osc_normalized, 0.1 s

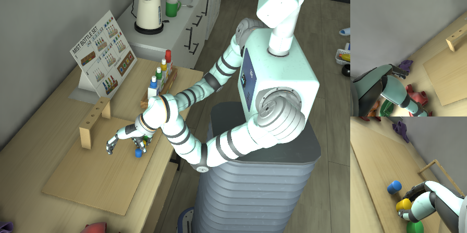R 418 -83 829, 0 0 -100, 100 8 0, 20, tips 13 22 104, 20 55 106, 5 55 105. L 454 215 1103, 0 0 -100, -100 0 0, 81, tips 13 10 103, 18 -89 104, 3 -89 105. Base. Camera 390 990 1926, -7 -75 -66, -100 2 7

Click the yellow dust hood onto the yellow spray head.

[0.000, -0.007, 0.058, 0.000, 0.001, -0.007, 0.90, -0.003, -0.009, 0.005, 0.000, 0.000, 0.000, 0.000, 0.000, 0.000, 0.000, 0.000, 0.000, 0.000, 0.000, 0.000, -1.00, 0.000, 0.000, 0.000, 0.000, 0.000, 0.000, 0.000, 0.000, 0.000, 0.000, 0.000, 0.000]
